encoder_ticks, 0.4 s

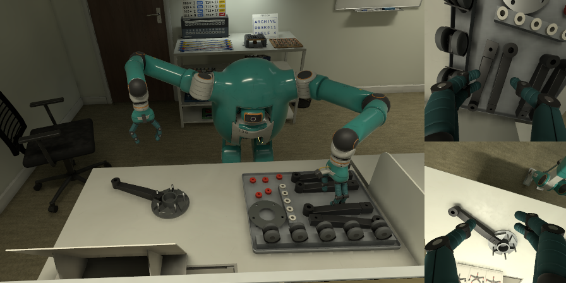R joints 114 138 -85 130 108 -88 -94, 284 -472 192, 1 0 -100, -35 94 0, 67, tips 0 -43 145, 12 41 147, -12 42 147. L joints 106 65 -70 88 -87 91 -120, 577 225 130, 0 0 -100, -97 -22 0, 51, tips 0 35 146, 12 -34 147, -12 -33 146. Torso joints 377. Base. Camera 1312 -165 872, -83 -2 -56, -1 100 -3
3351,3619,1083,3522,3273,1051,980,67,0,-43,145,12,41,147,-12,42,147,3257,2786,1251,3045,1060,3084,682,51,0,35,146,12,-34,147,-12,-33,146,377,0,0,2048

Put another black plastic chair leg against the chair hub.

3350,3619,1082,3522,3273,1051,980,67,0,-43,145,12,42,147,-12,42,147,3172,2896,1257,3134,1048,3023,537,52,0,35,146,12,-34,147,-12,-34,147,377,0,0,2048
